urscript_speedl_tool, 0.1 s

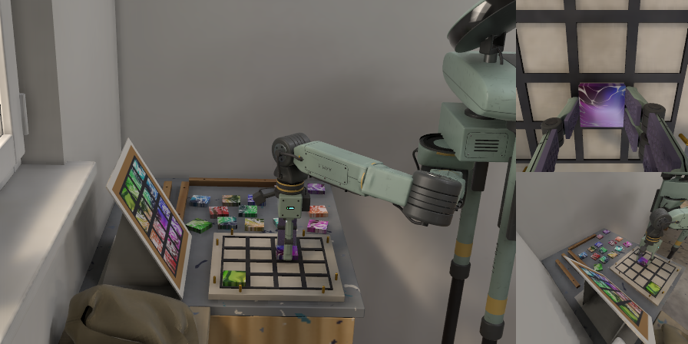R 92 806 1539, 0 100 0, -1 0 100, 49. Base. Camera 847, 1 37 93, 100 -3 0

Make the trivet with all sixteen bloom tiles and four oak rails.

speedl(in_tool([0.000, 0.000, 0.000, 0.00, 0.00, 0.00]), a=5)
rq_move(129)
set_base([0.000, 0.000, 0.00])
